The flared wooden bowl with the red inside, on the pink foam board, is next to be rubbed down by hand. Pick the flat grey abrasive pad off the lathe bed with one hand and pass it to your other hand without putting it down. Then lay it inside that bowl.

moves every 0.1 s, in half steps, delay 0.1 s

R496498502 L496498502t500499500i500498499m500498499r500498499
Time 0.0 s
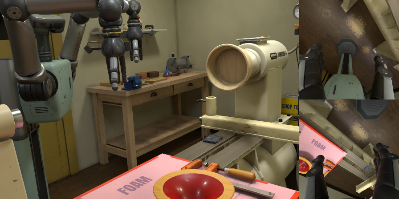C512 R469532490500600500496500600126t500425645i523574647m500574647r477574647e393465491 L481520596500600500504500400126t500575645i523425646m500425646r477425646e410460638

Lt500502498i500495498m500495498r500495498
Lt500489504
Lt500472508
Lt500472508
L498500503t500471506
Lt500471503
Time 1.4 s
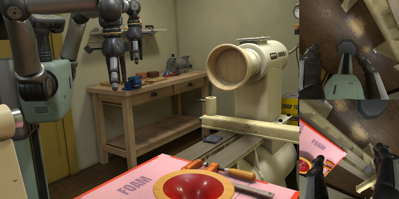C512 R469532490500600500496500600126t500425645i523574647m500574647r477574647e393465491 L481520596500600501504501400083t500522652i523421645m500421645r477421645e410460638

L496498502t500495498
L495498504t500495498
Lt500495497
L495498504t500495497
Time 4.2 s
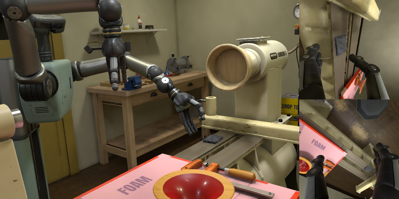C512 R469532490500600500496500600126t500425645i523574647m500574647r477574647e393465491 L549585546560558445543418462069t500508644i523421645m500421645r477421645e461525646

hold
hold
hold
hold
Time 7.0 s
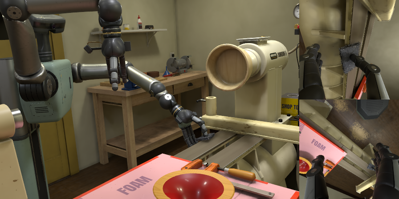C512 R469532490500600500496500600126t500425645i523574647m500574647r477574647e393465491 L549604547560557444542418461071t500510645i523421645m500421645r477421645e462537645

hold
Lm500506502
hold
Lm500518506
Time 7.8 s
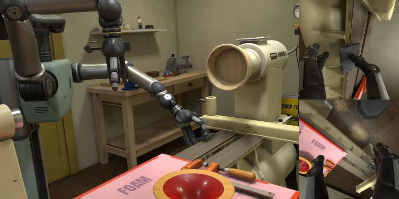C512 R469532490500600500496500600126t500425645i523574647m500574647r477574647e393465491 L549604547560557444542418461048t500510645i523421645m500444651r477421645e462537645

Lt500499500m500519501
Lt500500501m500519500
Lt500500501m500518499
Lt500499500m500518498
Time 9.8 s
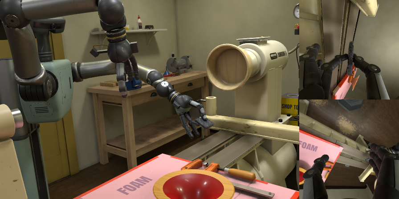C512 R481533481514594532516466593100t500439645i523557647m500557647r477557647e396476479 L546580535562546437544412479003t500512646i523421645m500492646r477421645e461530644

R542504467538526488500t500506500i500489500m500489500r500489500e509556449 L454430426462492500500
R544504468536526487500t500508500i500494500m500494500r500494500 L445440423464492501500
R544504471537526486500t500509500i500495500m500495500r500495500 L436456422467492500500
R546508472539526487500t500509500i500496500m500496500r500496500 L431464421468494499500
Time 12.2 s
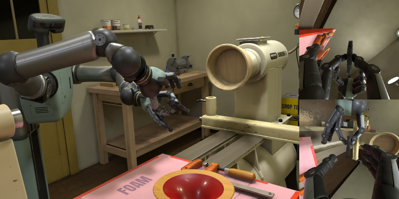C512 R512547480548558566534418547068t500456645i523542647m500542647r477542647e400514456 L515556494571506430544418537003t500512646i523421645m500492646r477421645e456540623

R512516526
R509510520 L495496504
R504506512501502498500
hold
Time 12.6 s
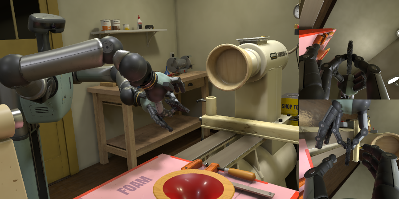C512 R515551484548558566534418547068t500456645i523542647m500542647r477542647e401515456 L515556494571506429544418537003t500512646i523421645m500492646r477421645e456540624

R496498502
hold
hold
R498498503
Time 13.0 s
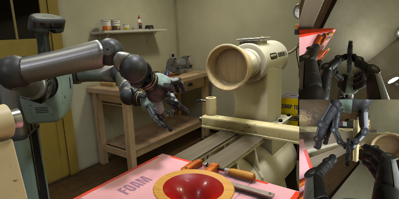C512 R515551485549557566534418546068t500456645i523542647m500542647r477542647e401516456 L515556494571506430544418537003t500512646i523421645m500492646r477421645e456540624

Rt500509500m500491500
Rt500520501m500490502
Rt500517502m500489501
Rt500517501m500489501
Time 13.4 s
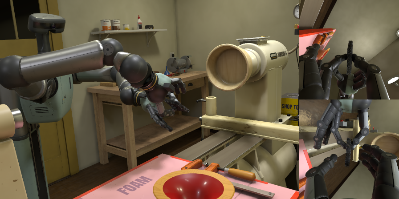C512 R515551485549557566534418546050t500467646i523542647m500535648r477542647e401516456 L515556494571506430544418537003t500512646i523421645m500492646r477421645e456540624

Rt500518499m500488499
Rt500517498m500488499
Rm500488498
Rm500488499
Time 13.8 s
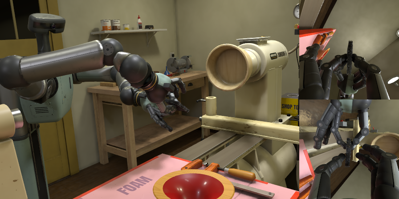C512 R515551485549557566534418546018t500486646i523542647m500521647r477542647e401515456 L515556494571506430544418537003t500512646i523421645m500492646r477421645e456540624

Rm500488498
Rm500489498
Rm500491498
hold
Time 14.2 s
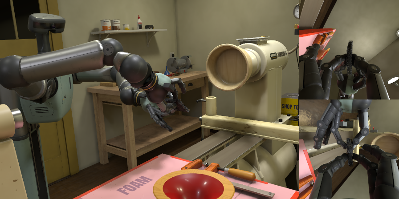C512 R515551485549557566534418546004t500489645i523542647m500510646r477542647e401515456 L515556494571506430544418537003t500512646i523421645m500492646r477421645e456540624

hold
hold
hold
R492496505
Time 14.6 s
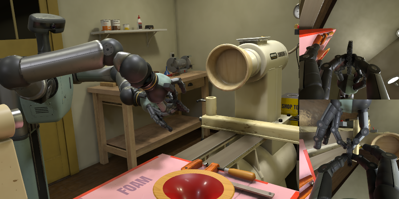C512 R515551485549557566534418546003t500488645i523542647m500509646r477542647e401515456 L515556494571506430544418537003t500512646i523421645m500492646r477421645e456540624

R492494505
hold
hold
hold
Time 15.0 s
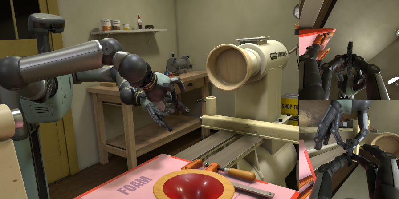C512 R515550485549557566534418546003t500488645i523542647m500509646r477542647e401516456 L515556494571506429544418537003t500512646i523421645m500492646r477421645e456540624

Lt500523499i500539504m500471500r500539504
L495498504t500534497i500538503m500466499r500538503
L486496515t500535497i500527500m500471499r500527500
R496496502 L470494529t500521498i500507497m500481499r500507497
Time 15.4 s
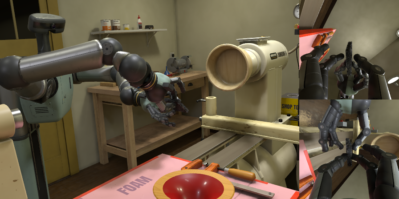C512 R515550485549557566534418546003t500488645i523542647m500509646r477542647e401516456 L515556494571506430544418537048t500533645i523454649m500467646r477454649e457539625

R488486493 L448492552t500512500i500496498m500489500r500496498
R480476476500502500500 L430492570t500508501i500492499m500490501r500492499
R473464445499512502500e497496501 L430490570t500509501i500489500m500490501r500489500e516484562
R472458416498524503500e484490499 L440492557t500511500i500489500m500489500r500489500
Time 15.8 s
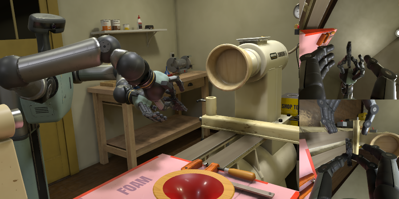C512 R512547481550557565535418546003t500488645i523542647m500509646r477542647e399516455 L503555506571506430544418537081t500550645i523452646m500451646r477452646e461537638

R481470398498536506500 L458494537t500512500i500489500m500489500r500489500
R494484390497546508500 L473496523t500514500i500489500m500489500r500489500
R505496394497552508500 L488496511t500513500i500489500m500489500r500489500
R511502400497554508500 Lt500511500i500490500m500489500r500490500
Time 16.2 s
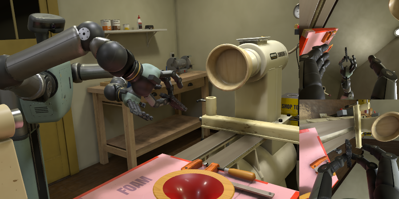C512 R510542458564560548549420534003t500488645i523542647m500509646r477542647e394516454 L496555513571506430544418537109t500564645i523438647m500437647r477438647e461535644

R513506404496554510500 Lt500507501i500492500m500490500r500492500
R512504406496554510500 L498498503i500494500r500494500
R513504404496554507500 Lt500504500m500498500
R513504404496554507500
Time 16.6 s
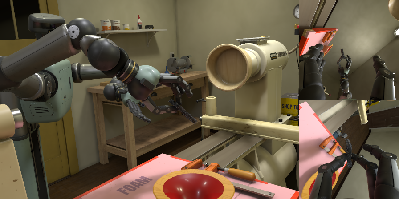C512 R514543436573565520564424513003t500488645i523542647m500509646r477542647e395515455 L496555513571506430544418537126t500573646i523427647m500426647r477427647e461535644

R513508400496554507500
R516512396496554507500
R513522393496548507500
R511528396497540505500
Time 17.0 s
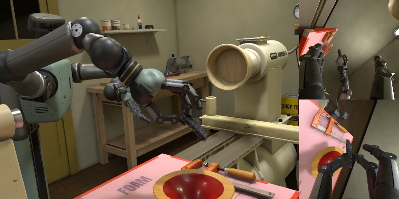C512 R517546413571569491568428488003t500488645i523542647m500509646r477542647e402509458 L496555513571506430544418537126t500576645i523426647m500426647r477426647e461535644

R509534411498528503500
R505534432497516501500
R500526455
R497516475
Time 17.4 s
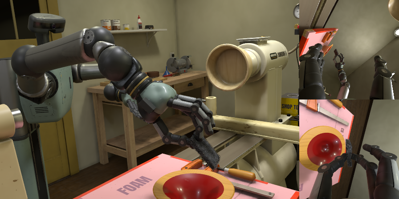C512 R519554395567571478567430477003t500488645i523542647m500509646r477542647e413510462 L496555513571506430544418537126t500576645i523426647m500426647r477426647e461535644

R498506492
hold
hold
hold
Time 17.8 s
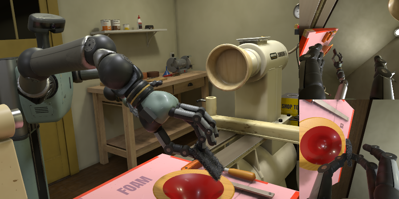C512 R520556392567571477567429477003t500488645i523542647m500509646r477542647e414511462 L496555513571506430544418537126t500576645i523426647m500426647r477426647e461535644

R495504504
R496514507
R495524508
R494530510
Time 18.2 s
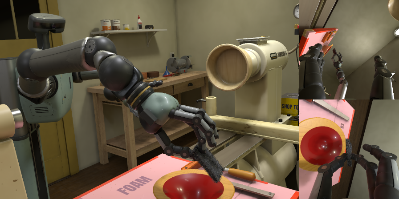C512 R520558393567571477567429477003t500488645i523542647m500509646r477542647e412512461 L496555513571506430544418537126t500576645i523426647m500426647r477426647e461535644

R493532512
R493532512
R493528512
R489524510
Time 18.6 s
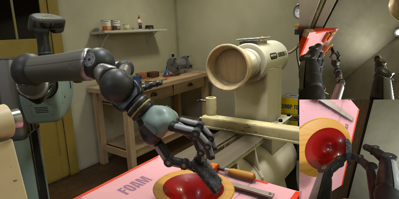C512 R519566394567571477567429477003t500488645i523542647m500509646r477542647e409516458 L496555513571506430544418537126t500576645i523426647m500426647r477426647e461535644

R487518509
R486514508
R490506505
R492504505
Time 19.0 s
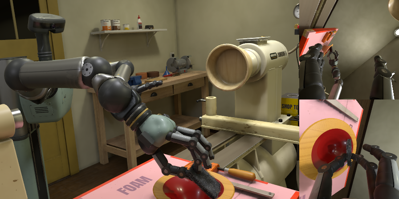C512 R517570395567571477567429478003t500488645i523542647m500509646r477542647e405518456 L496555513571506430544418537126t500576645i523426647m500426647r477426647e461535644

hold
R495498504
hold
hold
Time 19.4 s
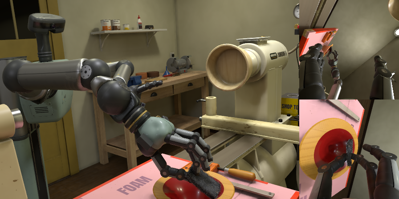C512 R517571396567571477567429478003t500488645i523542647m500509646r477542647e405519456 L496555513571506430544418537126t500576645i523426647m500426647r477426647e461535644

Rm500510500
Rm500509500
Rm500509500
Rm500511501
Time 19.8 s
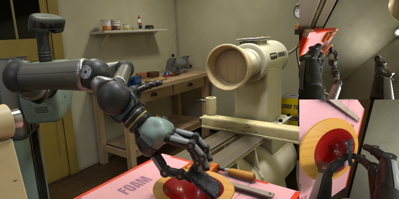C512 R517571396567571477567429477009t500489645i523542647m500516646r477542647e405519456 L496555513571506430544418537126t500576645i523426647m500426647r477426647e461535644

Rm500512501
Rm500512500
hold
Rm500504500
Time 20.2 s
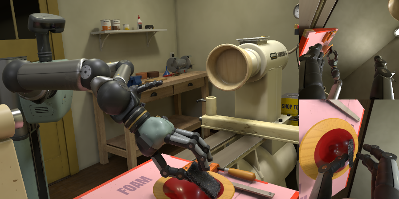C512 R517571396567571477567429477021t500490645i523542647m500529647r477542647e405519456 L496555513571506430544418537126t500576645i523426647m500426647r477426647e461535644

hold
hold
R490494505
R481494507499502497500
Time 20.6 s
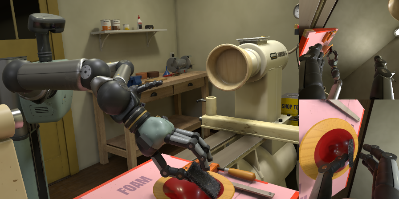C512 R517571396567571477567429478023t500490645i523542647m500531647r477542647e404519456 L496555513571506430544418537126t500576645i523426647m500426647r477426647e461535644

R468494510499502494500
R459490517497500493500
R457474520496500488500
R462456519495500482500e459616486
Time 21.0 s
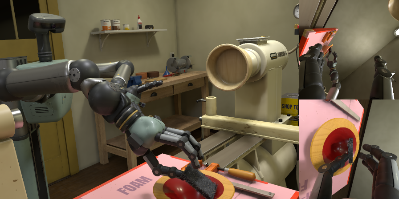C512 R510569398570567475564426478023t500490645i523542647m500531647r477542647e392532451 L496555513571506429544418537126t500576645i523426647m500426647r477426647e461535644

R473436516493498477500e478610498
R480422509491500473500 L499498502
R487420506489500472500
R488428504492500476500 L496498502
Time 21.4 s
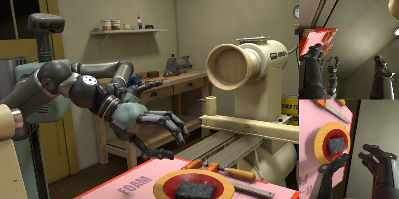C512 R506554400581552473549414483023t500490645i523542647m500531647r477542647e389552452 L496555513571506430544418537126t500576645i523426647m500426647r477426647e461536644

R490446501495502482500
R494464501496502488500 L498498503
R496484502
hold
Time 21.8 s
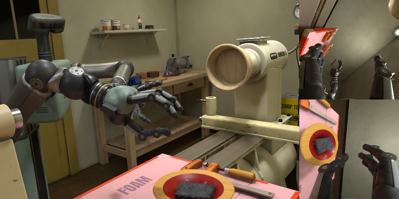C512 R505545400586541470539409486023t500490645i523542647m500531647r477542647e389556453 L496555513571506430544418537126t500576645i523426647m500426647r477426647e461536644

hold
hold
L496498502
hold
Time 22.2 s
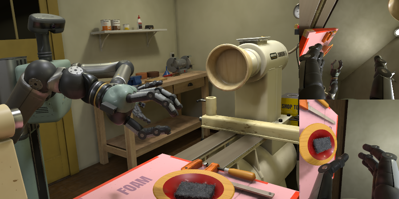C512 R504544400586541470538409487023t500490645i523542647m500531647r477542647e388556453 L496555513571506430544418537126t500576645i523426647m500426647r477426647e461536644

hold
hold
hold
hold
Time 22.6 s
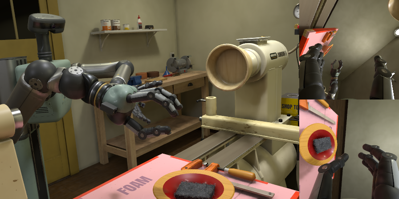C512 R505545400586541470538409487023t500490645i523542647m500531647r477542647e388556453 L496555513571506430544418537126t500576645i523426647m500426647r477426647e461536644

hold
hold
hold
hold
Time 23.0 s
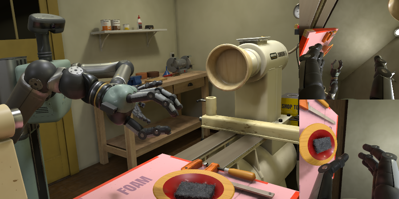C512 R505545400586541470538409487023t500490645i523542647m500531647r477542647e388556453 L496555513571506430544418537126t500576645i523426647m500426647r477426647e461536644

hold
hold
hold
hold
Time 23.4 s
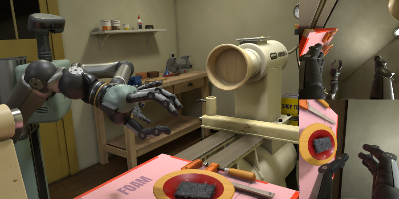C512 R505545400586541470538409487023t500490645i523542647m500531647r477542647e389556453 L496555513571506430544418537126t500576645i523426647m500426647r477426647e461536644

done
